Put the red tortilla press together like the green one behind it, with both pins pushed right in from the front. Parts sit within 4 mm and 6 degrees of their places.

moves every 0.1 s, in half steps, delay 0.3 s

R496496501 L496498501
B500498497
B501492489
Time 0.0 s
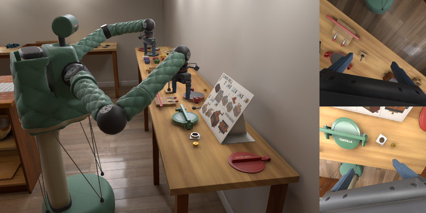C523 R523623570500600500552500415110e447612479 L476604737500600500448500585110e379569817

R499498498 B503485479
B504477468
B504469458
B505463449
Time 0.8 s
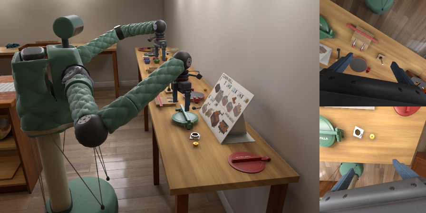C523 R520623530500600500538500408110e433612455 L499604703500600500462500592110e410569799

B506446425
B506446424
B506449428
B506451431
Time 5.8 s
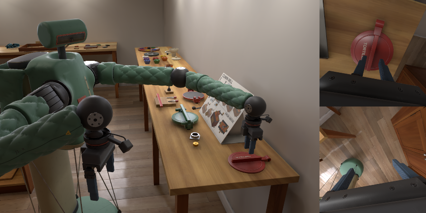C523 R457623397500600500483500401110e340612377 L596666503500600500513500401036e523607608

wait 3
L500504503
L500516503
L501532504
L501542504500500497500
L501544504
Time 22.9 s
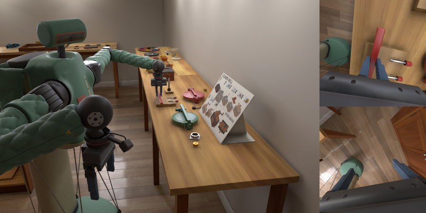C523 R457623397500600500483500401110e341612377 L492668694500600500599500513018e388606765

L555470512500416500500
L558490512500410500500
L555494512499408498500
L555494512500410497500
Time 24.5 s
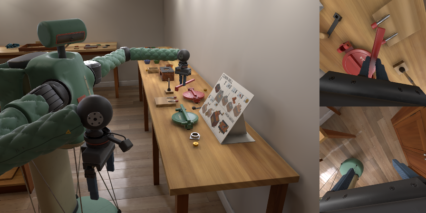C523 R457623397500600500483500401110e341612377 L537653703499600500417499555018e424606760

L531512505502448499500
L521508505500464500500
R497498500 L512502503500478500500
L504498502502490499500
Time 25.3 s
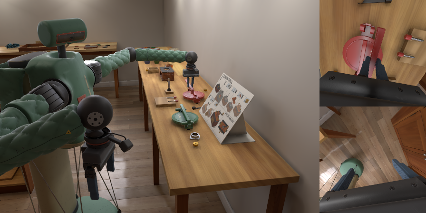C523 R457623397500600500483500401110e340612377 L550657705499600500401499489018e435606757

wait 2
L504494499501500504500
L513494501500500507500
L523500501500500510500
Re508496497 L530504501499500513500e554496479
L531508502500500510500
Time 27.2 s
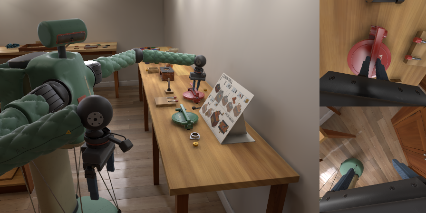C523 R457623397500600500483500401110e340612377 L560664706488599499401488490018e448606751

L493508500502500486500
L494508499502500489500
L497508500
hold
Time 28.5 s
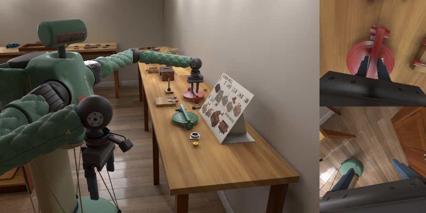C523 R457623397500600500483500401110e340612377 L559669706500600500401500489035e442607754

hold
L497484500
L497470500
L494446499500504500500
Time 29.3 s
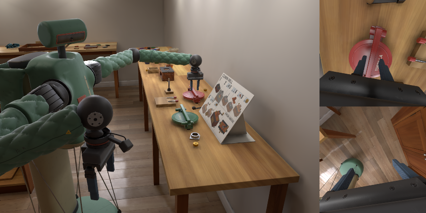C523 R457623397500600500483500401110e340612377 L558661706500600500400500491036e441607754

L425504485500590500500
L426510487498588501500
L429512487498590501500
L431516486500588500500
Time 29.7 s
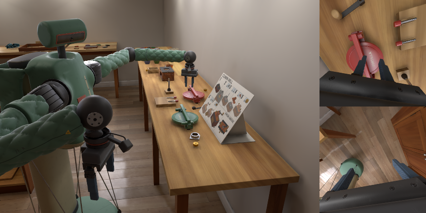C523 R457623397500600500483500401110e340612377 L546656703500600500409500542036e433606757

L435522488500580500500
L446524490501566502500
L457522492501552502500
L469516495498536501500
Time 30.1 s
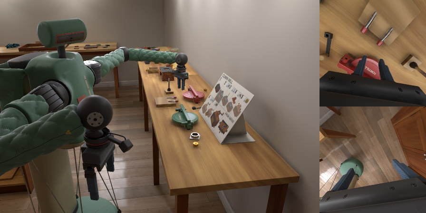C523 R457623397500600500483500401110e341612377 L531660700501600500453500588036e422606761

L483508497498520501500
L492504499500510500500
hold
hold
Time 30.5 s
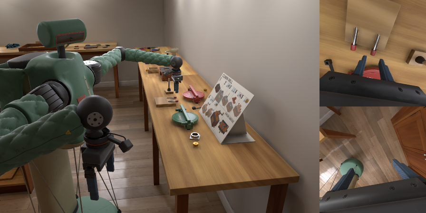C523 R457623397500600500483500401110e341612377 L524664699500600500485500599036e415606762

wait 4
L497506500
L496514501
L496528501500498500500
L497536500
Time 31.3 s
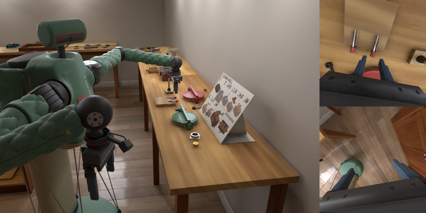C523 R457623397500600500483500401110e341612377 L523665699500600500487500599036e414606762

L497540500500496500500
L498534501
L498526501
L497516500
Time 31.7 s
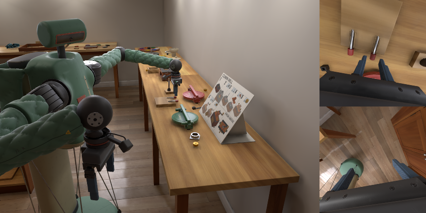C523 R457623397500600500483500401110e341612377 L523670699500600500487500599036e414606762

hold
hold
L498498501499498498464
L498498501
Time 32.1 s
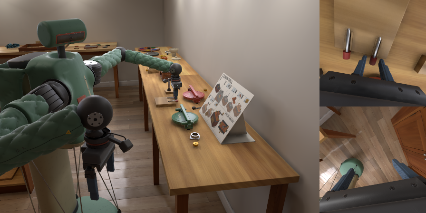C523 R457623397500600500483500401110e341612377 L523677699500600500485500599036e415606762

L498498501500500500500
hold
hold
hold
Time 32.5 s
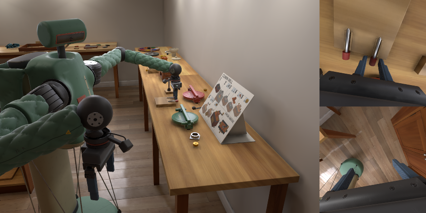C523 R457623397500600500483500401110e341612377 L523677699500600500484500599022e414606762

L497484500
L497468500
L498444501500502500500
L499424506500510500500
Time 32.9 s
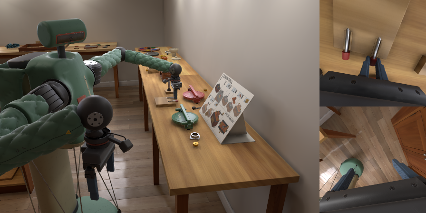C523 R457623397500600500483500401110e341612377 L523677699500600500485500599017e415606762

L503424518500538500500
L507438530500568500500
L509464536500586500500
L509488536500590500500
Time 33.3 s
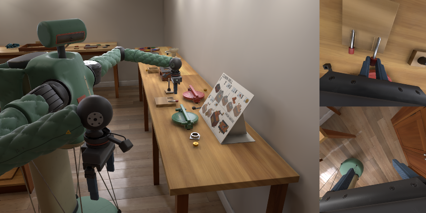C523 R457623397500600500483500401110e341612377 L523665699500600500491500600017e413605763

L509498540500596500500
L508498539500594500500
L508496539502592499500
L508498539502592499500
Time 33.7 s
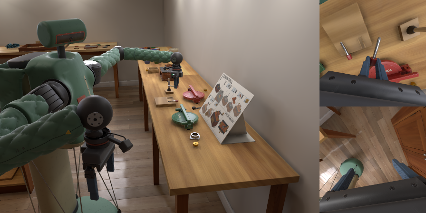C523 R457623397500600500483500401110e341612377 L525659707500600499551501586017e412604763

L508498539500594500500
L508498539500594500500
L508496539502594499500e503506500
L508498539500594500500e504506502
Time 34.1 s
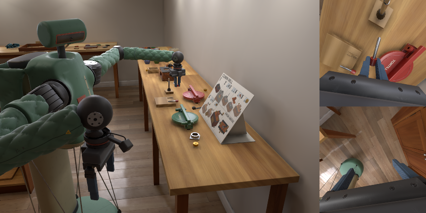C523 R457623397500600500483500401110e341612377 L527659715500600500594500535017e410604763

L508498539500594500500e506504501
L508496539500594500500e506500501
L507498540502594499500e506502501
L508496539502594499500e504504499
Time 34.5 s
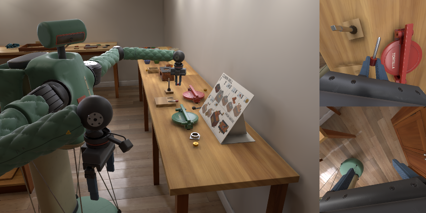C523 R457623397500600500483500401110e341613377 L529659723499600500595501468017e410604763

L507496537500590500500
L506500533500582500500
L506514525500566500500
L504528519500550500500
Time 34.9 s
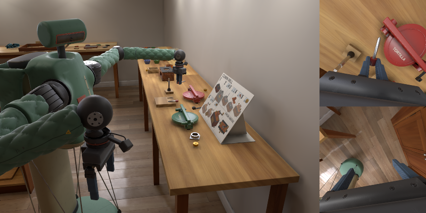C523 R457623397500600500483500401110e341612377 L531659731500600500553501415017e409604763

L500528510500526500500
L498520504
L497508500
L499500498499500498500
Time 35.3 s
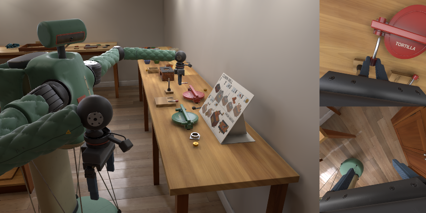C523 R457623397500600500483500401110e341612377 L533663736499600500512500401017e410605763

hold
hold
hold
hold
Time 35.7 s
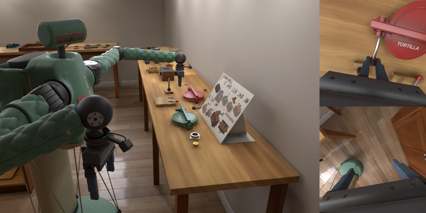C523 R457623397500600500483500401110e341612377 L533665737500600500511500401017e410605763

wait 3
L494504499
L492512499
L489522498
L489528498
L490528500
L492526499
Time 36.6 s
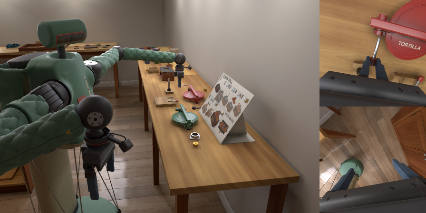C523 R457623397500600500483500401110e341612377 L532667736500600500511500401017e409605763

L496520498
L502512499502500499500
L504504499
L504500499
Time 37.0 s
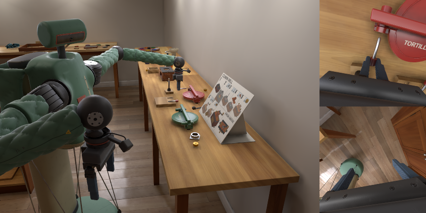C523 R457623397500600500483500401110e341612377 L530674736500600500511500401017e408604763

L506496501
L507496503
L508496501
L507496500
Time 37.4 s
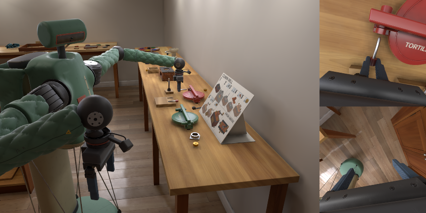C523 R457623397500600500483500401110e341612377 L532675736500600500511500401017e409605763

L506496501
L503496500
hold
L500496500
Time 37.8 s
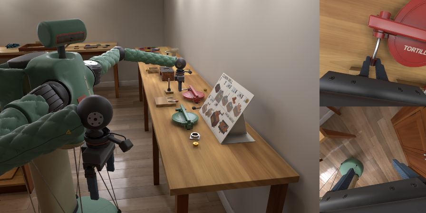C523 R457623397500600500483500401110e341612377 L534675737500600500511500401017e411605763

hold
hold
L506498501
L516498501
L526496501
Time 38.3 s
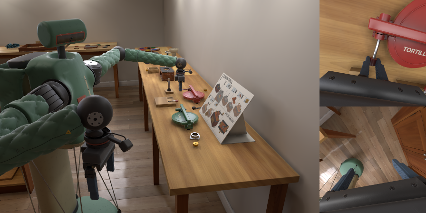C523 R457623397500600500483500401110e341612377 L534675737500600500511500401017e411605763

L530496503
L532496504
L530498503
L524496502
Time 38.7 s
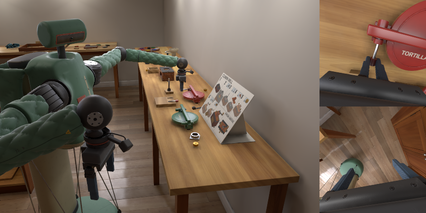C523 R457623397500600500483500401110e341612377 L538675737500600500511500401017e415606762

L520496503
L516496501
L510498500
L504496499
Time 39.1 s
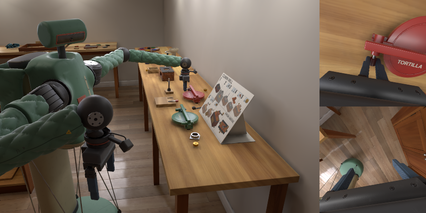C523 R457623397500600500483500401110e341612377 L544675738500600500511500401017e420607761

L500496500
hold
hold
L500496500500500500510
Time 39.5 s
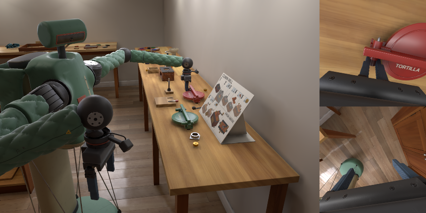C523 R457623397500600500483500401110e341613377 L547675738500600501511501401017e423608760

hold
hold
hold
hold
hold
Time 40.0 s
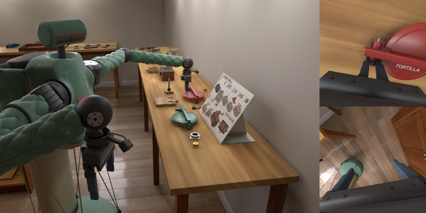C523 R457623397500600500483500401110e341612377 L547675738499600500511500401026e423608760

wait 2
L497486500
L497472500
L498446497499498498500
L495428494500490500506
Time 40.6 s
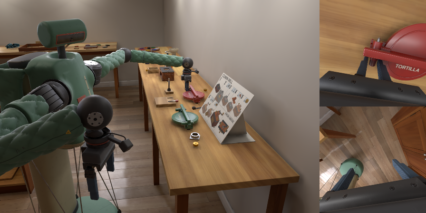C523 R457623397500600500483500401110e341613377 L547675738500600500511500401027e423608760

L488430477500464500500
L482448458500436500509
L479468446500416500500
L476488443500412500500
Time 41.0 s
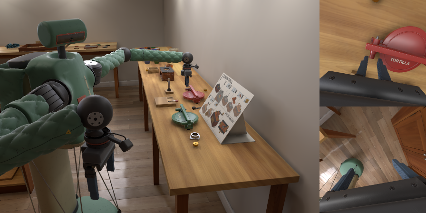C523 R457623397500600500483500401110e341613377 L546664737500600500517500401027e422607761

L476498443500410500500
L477498445500410500500
L477498445498410501500
L478498442498410501500
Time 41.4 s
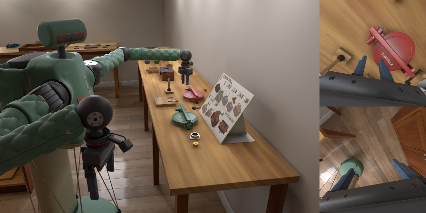C523 R457623397500600500483500401110e341612377 L542659726500600501570500428036e421606761

L478498442500410500500
L476496443500408500500
L476496443500408500500
L476498443500408500500
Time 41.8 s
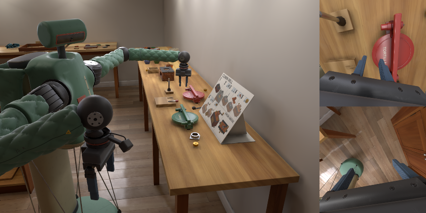C523 R457623397500600500483500401110e341612377 L538659714500600500599500486036e420606761

L476498443500410500500
L476498443497408500500
L477500445497410500500
L476502446500412500500
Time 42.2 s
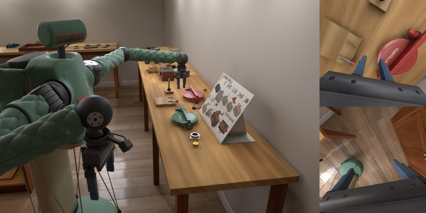C523 R457623397500600500483500401110e341612377 L533659702500600501587500550036e421606761

L479508446500412500500e521502495
Re503490498 L480514452500420500500e521498495
L483520460498434501500
L485520469498448501500
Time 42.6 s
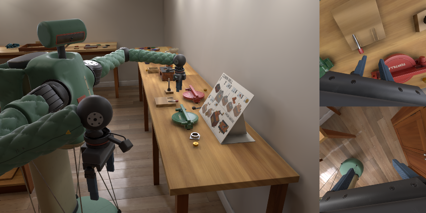C523 R457623397500600500483500401110e341612377 L528659690500600501538500592036e423607760

L489516478500466500500
L493510487499478498500
L496504495
hold
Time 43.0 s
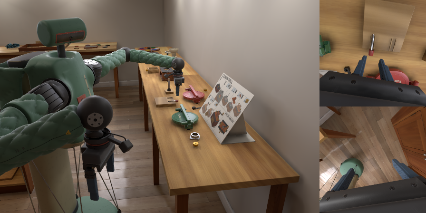C523 R457623397500600500483500401110e340612377 L525664682499600500494500600036e425607760

L497498500500500500500
L498498501
hold
hold
hold
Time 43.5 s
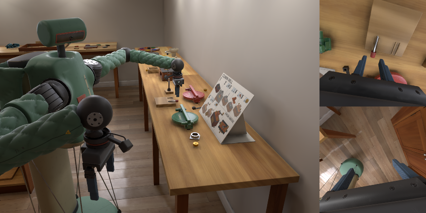C523 R457623397500600500483500401110e340612377 L525665681500600500488500599036e426607760

hold
L498504501
L498514501500498500500
L498528501500496500500
L498538501500496500500
L497540502502496499500
L497534502502496499500
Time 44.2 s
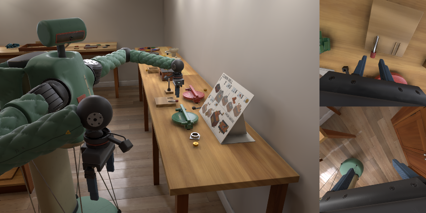C523 R457623397500600500483500401110e340612377 L525666681500600500487500599036e426607760

L497524500
L498514501
L498506501
hold
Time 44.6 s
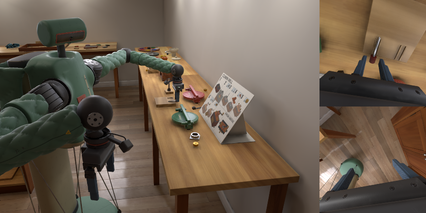C523 R457623397500600500483500401110e340612377 L525675681500600500484500599036e426608760

hold
L498498501499498498464
hold
L498498501500500500500
